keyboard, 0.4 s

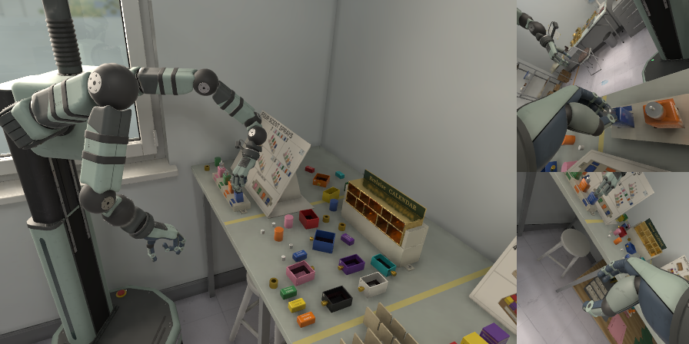R -230 608 703, 0 100 -1, 82 1 57, 48, tips 13 9 105, 20 69 105, 6 70 105, -8 33 55. L -55 630 1092, -1 100 0, 51 1 86, 7, tips 19 -32 103, 18 -56 106, 4 -47 103, -9 -35 50. Base. Camera 708, 1 46 89, 100 -2 0

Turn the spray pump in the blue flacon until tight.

L> d1 e9 x7 thumb -2 -5 -4 index 0 4 -2 middle 1 -2 1 ring 0 0 -1
